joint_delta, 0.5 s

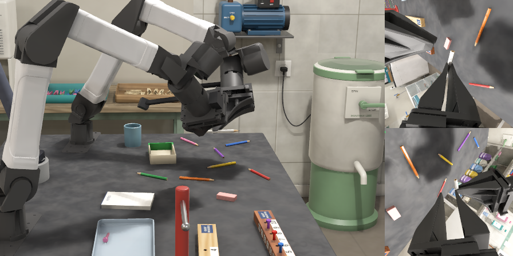R joints 31 12 104 19 70 49, 405 12 132, 39 64 -66, 1 72 70, 22. L joints 16 30 80 48 44 19, 440 56 122, 6 -76 -64, 13 64 -75, 5. Camera 476 -1400 540, -6 96 -28, 100 7 1

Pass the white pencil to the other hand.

R521549489445494516500 L500500500499501500495
